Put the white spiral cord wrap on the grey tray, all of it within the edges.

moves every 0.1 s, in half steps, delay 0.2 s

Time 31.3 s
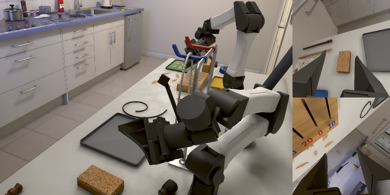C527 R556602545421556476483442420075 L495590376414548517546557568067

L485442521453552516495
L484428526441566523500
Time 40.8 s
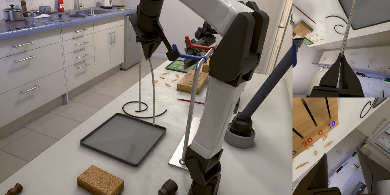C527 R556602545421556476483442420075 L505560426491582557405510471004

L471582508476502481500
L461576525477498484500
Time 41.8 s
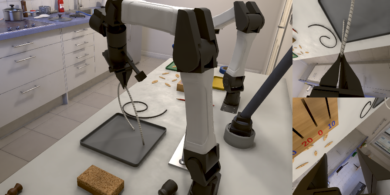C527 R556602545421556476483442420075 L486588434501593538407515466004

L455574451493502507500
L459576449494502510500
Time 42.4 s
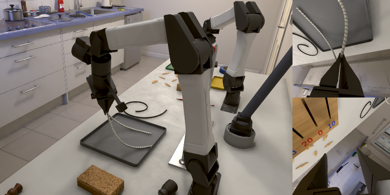C527 R556602545421556476483442420075 L473608422493594533406505466004

L485568474495496504500
L492562483497496501500
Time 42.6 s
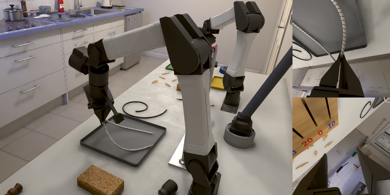C527 R556602545421556476483442420075 L471615419490594532406502465004

L497560486497496498500
L499550486495496497500
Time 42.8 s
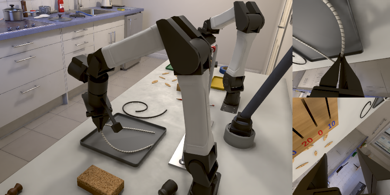C527 R556602545421556476483442420075 L469620417488594531407500463004

L500542488
L501528491
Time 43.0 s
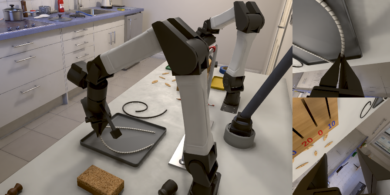C527 R556602545421556476483442420075 L469625416487594531407499463004

hold
hold
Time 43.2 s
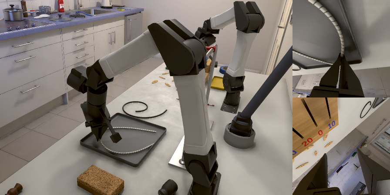C527 R556602545421556476483442420075 L469628416487595530407499462004

hold
hold
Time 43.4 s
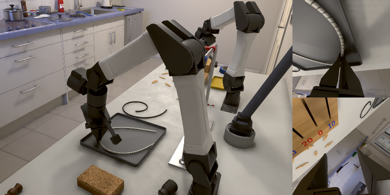C527 R556602545421556476483442420075 L469629416487595530407500462004

hold
hold
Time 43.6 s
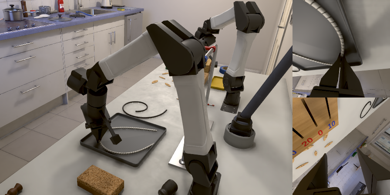C527 R556602545421556476483442420075 L469629416487595530407499462004

hold
hold
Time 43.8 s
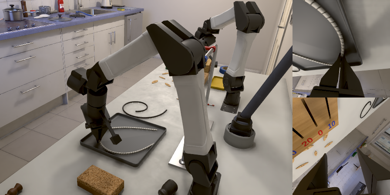C527 R556602545421556476483442420075 L469629416487595530407499462004

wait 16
L501512491497498498522
hold
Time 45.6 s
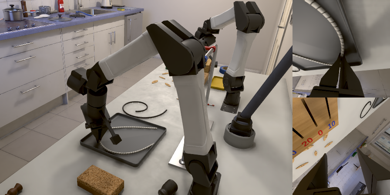C527 R556602545421556476483442420075 L469629416487595530407499462004

hold
hold
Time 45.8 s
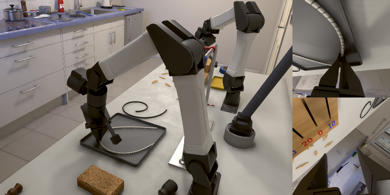C527 R556602545421556476483442420075 L469629416488595530407500462015

L500504493
L500490493
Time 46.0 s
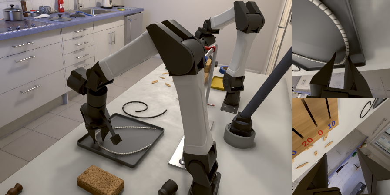C527 R556602545421556476483442420075 L469629416488595530407500462026

L499464490497498498516
L497430489
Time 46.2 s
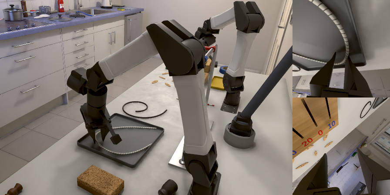C527 R556602545421556476483442420075 L469629416488595530407500462026

L496400488501498503518
L499384483501498505500
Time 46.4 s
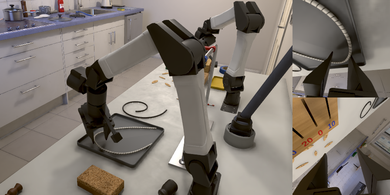C527 R556602545421556476483442420075 L470626415490595528407502462042

L501390479501498505516
L503414480
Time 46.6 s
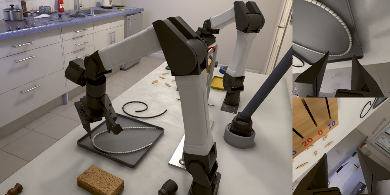C527 R556602545421556476483442420075 L470618414490595528408502462059

L502442485
hold
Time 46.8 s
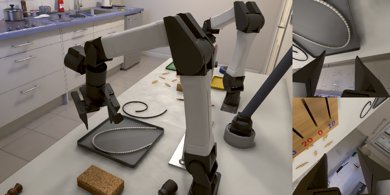C527 R556602545421556476483442420075 L471609413489595528408501461075

hold
hold
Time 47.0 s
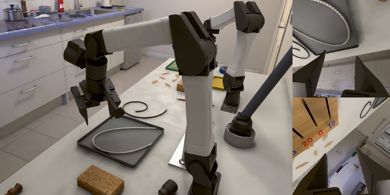C527 R556602545421556476483442420075 L471606411490595528408502461075

L495484497
hold
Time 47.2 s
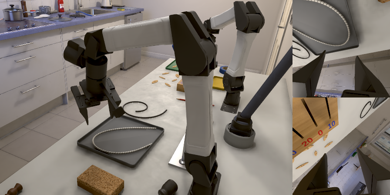C527 R556602545421556476483442420075 L471605411490596528408502461075

hold
hold
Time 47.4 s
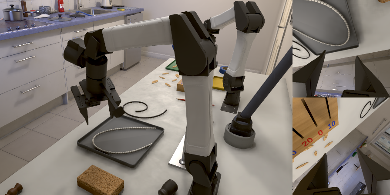C527 R556602545421556476483442420075 L471605411490596528408502461075

hold
hold
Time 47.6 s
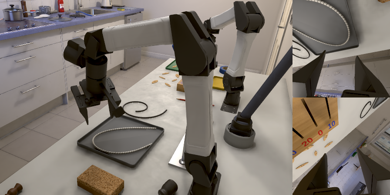C527 R556602545421556476483442420075 L471605411490595528408502461075

hold
hold
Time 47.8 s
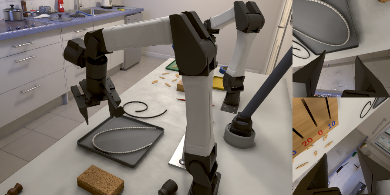C527 R556602545421556476483442420075 L471605411490595528408502461075

done
